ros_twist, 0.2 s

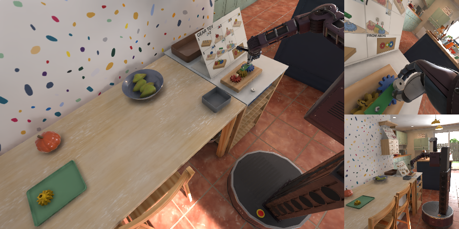R 568 -219 98, 0 1 -100, 40 -92 -1, 31, tips 13 18 104, 20 61 105, 5 61 105, -8 34 55, -18 32 50. Base. Camera 54 605 809, 54 -25 -81, -55 -83 -11

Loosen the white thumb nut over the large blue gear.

twist: {linear: {x: 0.000, y: 0.000, z: 0.002}, angular: {x: -0.03, y: 0.00, z: -0.67}}
gripper: {position: 0.021}
thumb: {thumb_x: 0.000, thumb_y: 0.013, thumb_z: 0.000}
index: {index_x: 0.000, index_y: -0.013, index_z: 0.000}
middle: {middle_x: 0.000, middle_y: -0.013, middle_z: 0.000}
ring: {ring_x: 0.000, ring_y: 0.000, ring_z: 0.000}
little: {little_x: 0.000, little_y: 0.000, little_z: 0.000}
cmd_vel: {linear: {x: 0.000, y: 0.000}, angular: {z: 0.00}}
